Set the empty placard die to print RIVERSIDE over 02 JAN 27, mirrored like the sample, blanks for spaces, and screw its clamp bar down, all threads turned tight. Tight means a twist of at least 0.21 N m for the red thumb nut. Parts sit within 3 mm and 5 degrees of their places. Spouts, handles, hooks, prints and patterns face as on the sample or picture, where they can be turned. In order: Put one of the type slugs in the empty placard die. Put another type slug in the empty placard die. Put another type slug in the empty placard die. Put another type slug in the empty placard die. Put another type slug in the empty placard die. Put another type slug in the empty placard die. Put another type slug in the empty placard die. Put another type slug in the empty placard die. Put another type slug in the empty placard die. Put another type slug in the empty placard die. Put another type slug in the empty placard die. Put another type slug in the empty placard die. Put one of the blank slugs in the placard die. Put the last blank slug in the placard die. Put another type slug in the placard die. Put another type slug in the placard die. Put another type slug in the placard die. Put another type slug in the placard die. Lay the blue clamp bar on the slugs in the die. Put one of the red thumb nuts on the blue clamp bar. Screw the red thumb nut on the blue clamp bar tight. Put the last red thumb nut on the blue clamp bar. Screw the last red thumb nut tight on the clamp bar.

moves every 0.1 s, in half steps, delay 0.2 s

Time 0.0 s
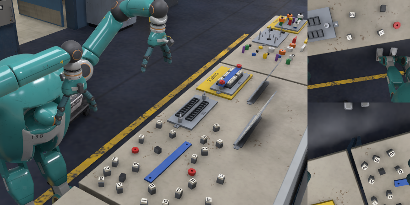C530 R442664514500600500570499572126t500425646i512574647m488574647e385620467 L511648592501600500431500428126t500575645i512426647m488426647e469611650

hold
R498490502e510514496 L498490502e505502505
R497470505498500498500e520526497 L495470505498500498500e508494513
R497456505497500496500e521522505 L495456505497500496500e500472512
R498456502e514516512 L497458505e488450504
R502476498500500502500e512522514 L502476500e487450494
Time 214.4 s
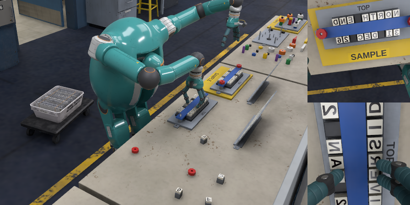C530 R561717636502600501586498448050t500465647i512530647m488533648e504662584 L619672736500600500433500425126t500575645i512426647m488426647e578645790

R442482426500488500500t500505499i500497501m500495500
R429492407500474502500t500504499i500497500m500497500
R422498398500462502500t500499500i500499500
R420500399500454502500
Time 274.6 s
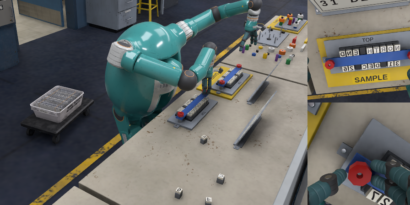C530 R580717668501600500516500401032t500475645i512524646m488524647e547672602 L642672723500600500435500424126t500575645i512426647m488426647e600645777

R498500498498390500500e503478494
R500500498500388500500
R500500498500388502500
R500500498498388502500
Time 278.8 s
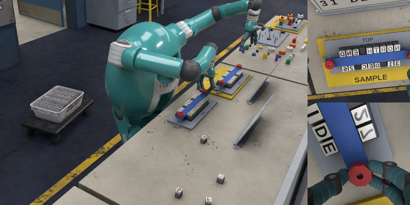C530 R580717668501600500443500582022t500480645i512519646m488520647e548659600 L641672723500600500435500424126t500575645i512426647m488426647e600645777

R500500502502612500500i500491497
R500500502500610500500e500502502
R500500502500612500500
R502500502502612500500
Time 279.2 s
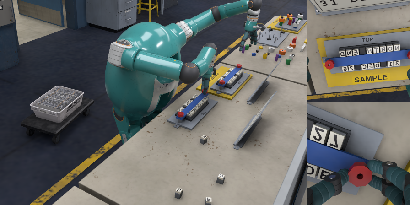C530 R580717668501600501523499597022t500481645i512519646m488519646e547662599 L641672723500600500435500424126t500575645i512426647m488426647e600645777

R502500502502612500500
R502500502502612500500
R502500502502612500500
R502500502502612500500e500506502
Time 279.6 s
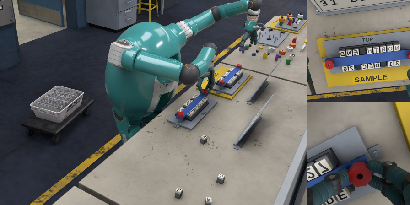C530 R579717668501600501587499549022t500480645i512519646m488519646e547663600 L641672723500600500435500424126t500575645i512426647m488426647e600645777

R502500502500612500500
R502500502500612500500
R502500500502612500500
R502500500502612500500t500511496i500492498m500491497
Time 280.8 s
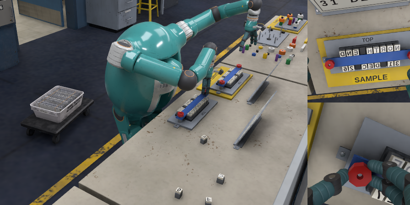C530 R580717669501600500489500401023t500480645i512520646m488520647e547672602 L641672723500600500435500424126t500575645i512426647m488426647e600645777

Rt500497500i500503500m500503500
Ri500503500
R500500500500496500500
R500500500500472500500t500499500m500501500
R500500500500444500500
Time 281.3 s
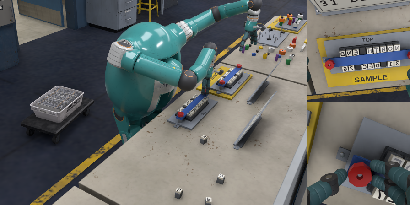C530 R580717668501600500488500401030t500476645i512523646m488523647e547672602 L642672723500600500435500424126t500575645i512426647m488426647e600645777

R498500500500416500500t500499500
R498500500498398500500
R500500498498390500500
R500500498500390500500
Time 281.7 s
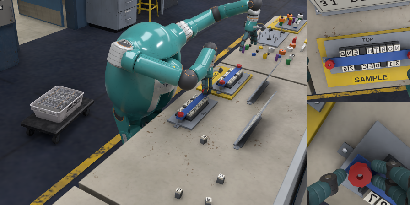C530 R580717669501600501526500403032t500475646i512524646m488524647e547670602 L642672723500600500435500424126t500575645i512426647m488426647e600645777

R500500498500388500500
R500500500500388500500e501480496
R500500500498388500500
R500500500498388500500
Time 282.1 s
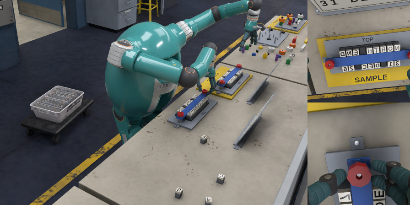C530 R580717668501600500588499453033t500474646i512524646m488524647e547667601 L642672723500600500435500424126t500575645i512426647m488426647e600645777

R500500498500388500500
R502500498500388500500
R502500498498388500500
R500500500498388500500
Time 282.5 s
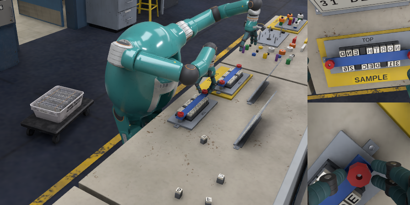C530 R580717668501600500594499534033t500474646i512524646m488524647e547664600 L642672723500600500435500424126t500575645i512426647m488426647e599645777

R500500500498388500500
R500500500498388500500
R502500500500388500500
R502500500500390502500
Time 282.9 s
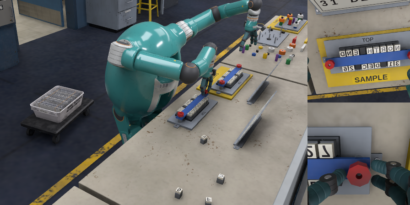C530 R580717668501600500538500592033t500474646i512524646m488524647e548662600 L642672723500600500435500424126t500575645i512426647m488426647e599645777

R500500500498390500500
R500500502498388500500
R500500500498388500500
R500500500500388500500e502486500
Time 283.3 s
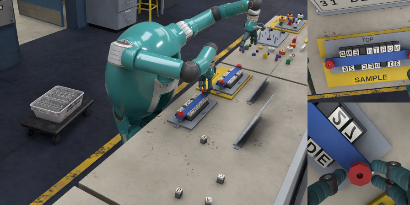C530 R580717668501600500458500591033t500474646i512524646m488524647e548660600 L642672723500600500435500424126t500575645i512426647m488426647e599645777

R500500500500388500500
R500500502498388500500
R500500502498388500500
R500500502500390500500
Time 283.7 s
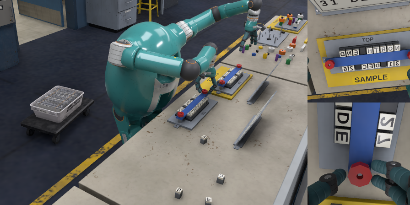C530 R580717668501600500404501529033t500474646i512524646m488524647e548658600 L642672723500600500435500424126t500575645i512426647m488426647e600645777

R500498500500408500500
R500498500500428500500t500504500i500496500m500495500
R500500500500458500500t500505500i500495500
Rt500505500m500495500
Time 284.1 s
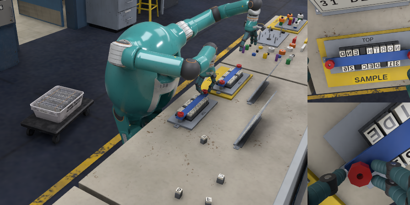C530 R580717668501600500411501454033t500474646i512524646m488524647e548657600 L642672723500600500435500424126t500575645i512426647m488426647e600645777

Rt500505500i500495500m500498500
Rt500503499i500498499m500497499
Rt500507497i500495498m500494498
Rt500512495i500492497m500490496
R500500500500504500500t500512495i500491497m500490496
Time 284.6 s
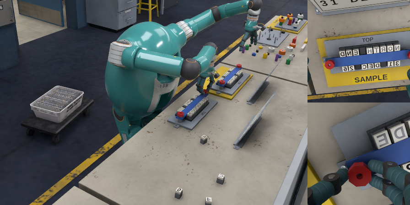C530 R580717668501600500421501438024t500479646i512520647m488520647e548657600 L642672723500600500435500424126t500575645i512426647m488426647e600645777

R500500500500528500500t500512496m500490497
R500498500500556500500i500491497
R500498500500582500500
R500500500502602500500e500500500
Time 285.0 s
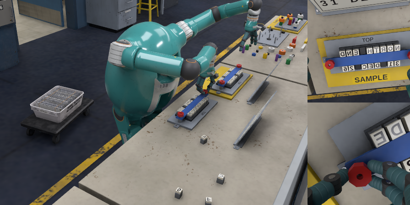C530 R580717668501600500413501450022t500480645i512519646m488519646e548657600 L642672723500600500435500424126t500575645i512426647m488426647e600645777

R500500500502610500500
R500500500502612500500
R500500500500612500500
R500500500500612500500
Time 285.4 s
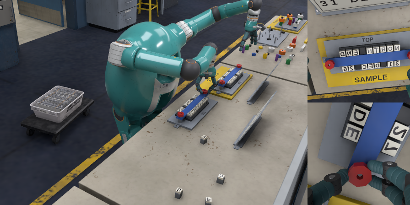C530 R580718668501600500403501523022t500480645i512519646m488519646e548658600 L642672723500600500435500424126t500575645i512426647m488426647e600645777

R500500500502612500500e500502500
R500500500502612500500
R500500500502612500500
R500500502502612500500
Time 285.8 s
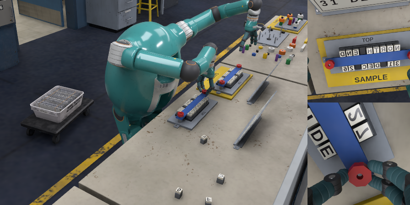C530 R580718668501600500451500587022t500480645i512519646m488519646e548659600 L641672723500600500435500424126t500575645i512426647m488426647e600645777

R500500502500612500500
R500500502500612500500
R500500502502612500500
R500500502502612500500e500504498
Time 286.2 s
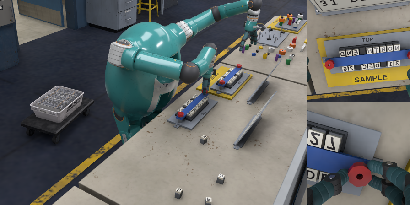C530 R580718668501600500532500595022t500480645i512519646m488519646e548661600 L641672723500600500435500424126t500575645i512426647m488426647e600645777

R502500502502612500500
R502500502502612500500
R502500502500612500500
R502500502500612500500
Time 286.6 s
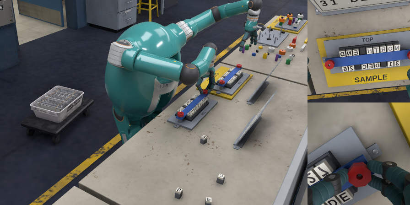C530 R580718668501600501591499540022t500480645i512519646m488519646e548663600 L641672723500600500435500424126t500575645i512426647m488426647e600645776

R502500502502612498500
R502500500502612498500
R502500500500612500500e498510502
R502500502500612500500
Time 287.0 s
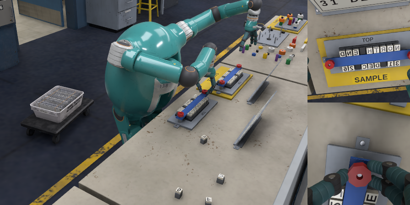C530 R580718668501600501591499460022t500480645i512519646m488519646e547666601 L641672723500600500435500424126t500575645i512426647m488426647e600645776

R502500502500612500500
R502500500502610498500
R502500500502594498500
R502500500500572500500t500510497i500494499m500493498
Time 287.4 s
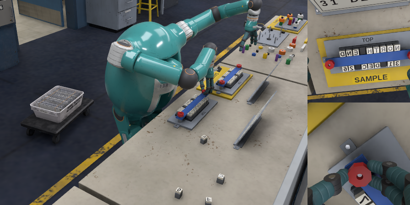C530 R580718668501600500531500405022t500480645i512519646m488519646e547669602 L642672723500600500435500424126t500575645i512426647m488426647e600645777

R502500500500540500500t500503499i500498499m500498499
R500500500500514500500t500499500i500501500m500501500
R500500500t500498500i500502500m500502500
Rt500497500i500503500m500503500
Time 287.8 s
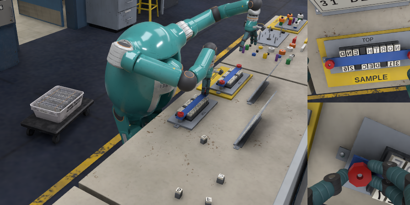C530 R580718668501600500488501401023t500480645i512520646m488520647e546673602 L642672723500600500435500424126t500575645i512426647m488426647e600645777

Rt500497500i500503500m500503500
hold
R500500500500496500500t500498500m500502500
R500500500500472500500e502486498
R500500500500444500500i500501500
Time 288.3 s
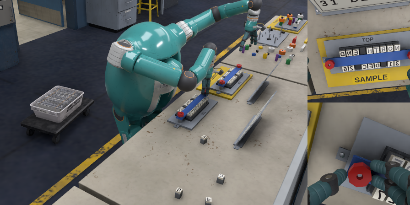C530 R580718668501600500488500401031t500476645i512523646m488523647e546673602 L642672723500600500435500424126t500575645i512426647m488426647e600645777

R500500500498418500500
R498500500498398500500
R498500498498390500500
R500500498500388500500
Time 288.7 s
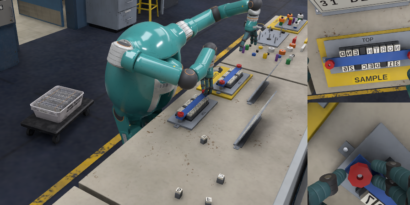C530 R580718669501600500535500406033t500475645i512524646m488524647e547670602 L642672723500600500435500424126t500575645i512426647m488426647e599645777

R500500498500388500500
R500500498498388500500
R500500500498388500500
R500500500500388500500
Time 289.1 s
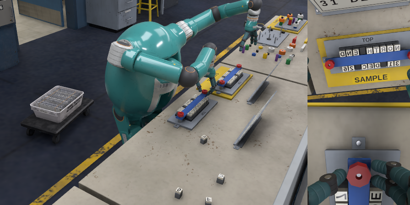C530 R580718668501600500593499463033t500475645i512524646m488524647e547667601 L642672723500600500435500424126t500575645i512426647m488426647e599645777

R500500498500390500500
R500500498498388500500
R500500500498388500500
R502498500498388500500e502482498
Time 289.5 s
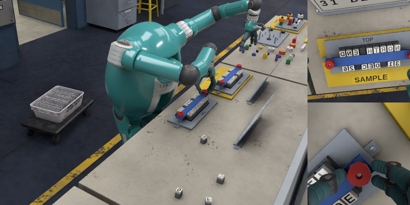C530 R580718668501600501590499544033t500475645i512524646m488524647e547664600 L642672723500600500435500424126t500575645i512426647m488426647e599645777

R502500500498388500500
R500500500500390500500
R500500500500388500500
R502500500498388500500
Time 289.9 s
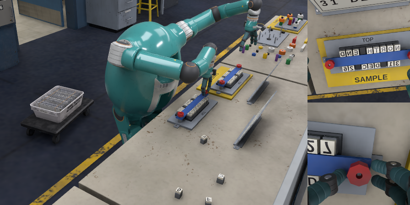C530 R580718668501600500528499596033t500475645i512524646m488524647e548661600 L642672723500600500435500424126t500575645i512426647m488426647e599645777

R502500500498388500500
R500500502500388500500
R500500500500390500500
R500500500498390500500
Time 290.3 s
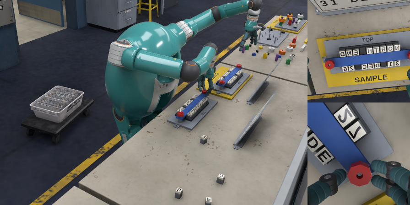C530 R580718668501600500448500585033t500475645i512524646m488524647e548660600 L642672723500600500435500424126t500575645i512426647m488426647e599645777

R500500500498388498500
R500500502498386498500e502486502
R500500500498388500500
R500500502498392500500
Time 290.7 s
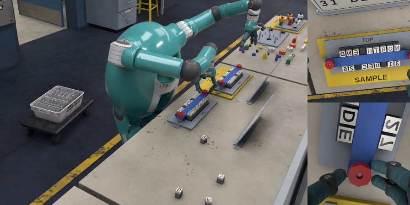C530 R580718668501600500402501519033t500475645i512524646m488524647e548659600 L642672723500600500435500424126t500575645i512426647m488426647e599645777

R500500502500408500500
R500500500500428500500t500504500i500496500m500496500
R500500500500458500500t500505500m500495500
R500500500t500505500i500496500m500495500
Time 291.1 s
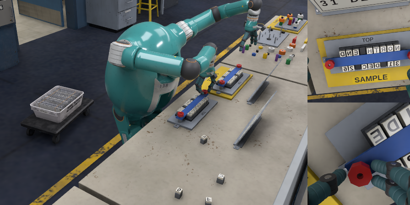C530 R580718668501600500415501448033t500475645i512524646m488524647e548657600 L642672723500600500435500424126t500575645i512426647m488426647e600645777

Rt500505500i500496500m500495500
Rt500502499i500499499m500498499
Rt500507497i500495498m500495498
Rt500511495i500491497m500491496
R500500500500504500500t500513495m500490496
R500498500500528500500i500491498m500490497
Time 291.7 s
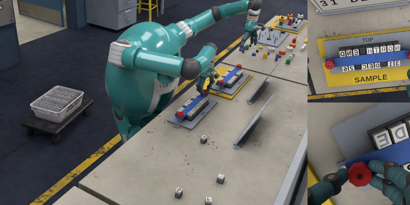C530 R580718668501600500421501438024t500479645i512521646m488520647e548657600 L642672723500600500435500424126t500575645i512426647m488426647e600645777

R500498500500556500500
R500498500502582500500
R500498500502602500500e500500498
R500498500502610500500
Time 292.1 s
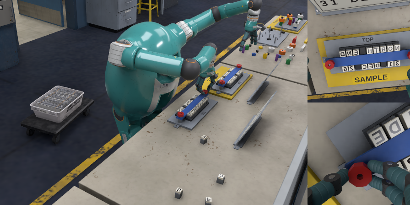C530 R580718668501600500410501456022t500480645i512520646m488519646e548657600 L642672723500600500435500424126t500575645i512426647m488426647e600645777

R500498500502612500500
R500500500502612500500
R500500500502612500500
R500498500502612500500e500502500
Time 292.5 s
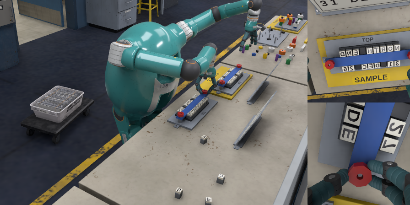C530 R580718668501600500405501532022t500480645i512520646m488519646e548658600 L642672723500600500435500424126t500575645i512426647m488426647e600645776

R500498500502612500500
R500500500502612500500
R500500502502612500500
R500498502502612500500
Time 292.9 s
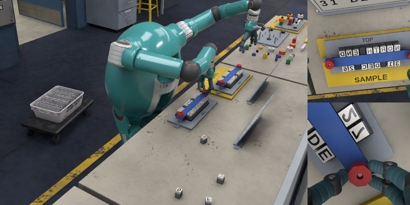C530 R580718668502600501460500592022t500480645i512520646m488519646e548660599 L642672723500600500435500424126t500575645i512426647m488426647e600645776

R500498502502612500500e500504502
R500500502502612500500
R500500502502612500500
R502498502502612500500
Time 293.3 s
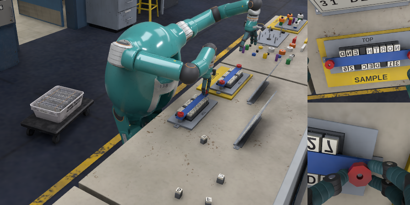C530 R580718668502600501541499591022t500480645i512520646m488519646e548662599 L641672723500600500435500424126t500575645i512426647m488426647e600645776

R502500502502612500500
R502500502502612500500e501506504
R502498502502612500500
R502498502502612500500
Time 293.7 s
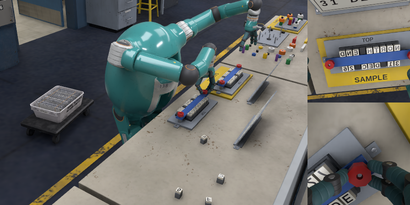C530 R580718668502600500595498531022t500480645i512519646m488519646e547665600 L641672723500600500435500424126t500575645i512426647m488426647e600645776

R502500502502612500500
R502500502500614500500
R502498502500612500500
R502500500502612500500e499512504
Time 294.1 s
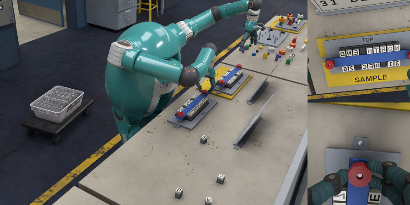C530 R580718668502600501587499451022t500480645i512519646m488519646e547667600 L642672723500600500435500424126t500575645i512426647m488426647e600645776

R502500500502610500500
R502498500500594500500
R502500500500572500500t500509497i500494498m500494498
R502500500500542500500t500503499i500498499m500498499
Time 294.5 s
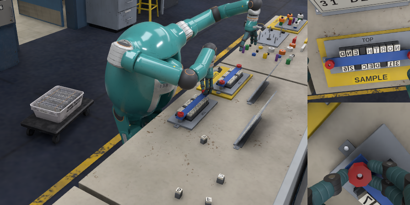C530 R580718669501600500522500403022t500480645i512519646m488519646e547670602 L642672723500600500435500424126t500575645i512426647m488426647e600645777

Rt500499500i500501500m500501500
Rt500498500i500502500m500502500
Rt500497500i500503500m500503500
Rt500497500i500503500
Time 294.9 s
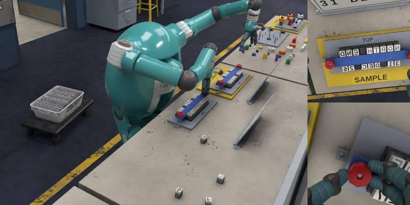C530 R580718668501600500488500401024t500479645i512520646m488520646e547672602 L641672723500600500435500424126t500575645i512426647m488426647e600645777

Rt500498500m500502500
R500500500500496500500
R498500500500472500500t500499500m500501500
R498500500500444500500m500501500
R500500500500418500500
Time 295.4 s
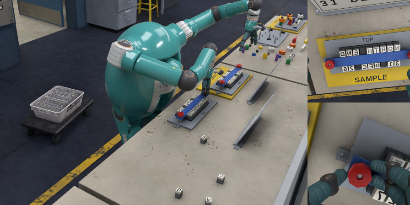C530 R580718668501600500489500401031t500476645i512524647m488523646e547672602 L642672723500600500435500424126t500575645i512426647m488426647e600645777

R500500500500398500500i500501500m500501500
R500500500498390500500
R498500498498388500500
R500500498500390500500
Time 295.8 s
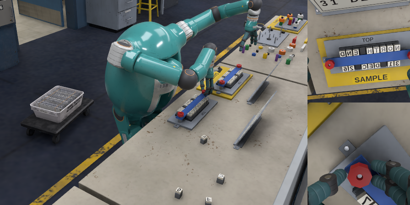C530 R580718669501600500545500411032t500475645i512524647m488524647e547670601 L642672723500600500435500424126t500575645i512426647m488426647e600645777

R500500498500390500500e501478496
R500498500498388500500
R500498500498388500500
R500502498498388502500
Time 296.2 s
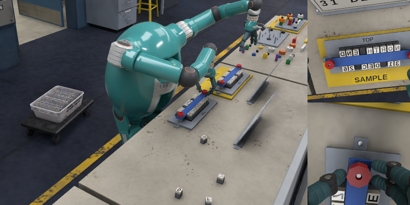C530 R580718668501600500596499472033t500475645i512525647m488525647e547666600 L642672723500600500435500424126t500575645i512426647m488426647e600645777

R500500498498388502500
R502500500500388500500
R502500500500388500500
R500500498498388500500
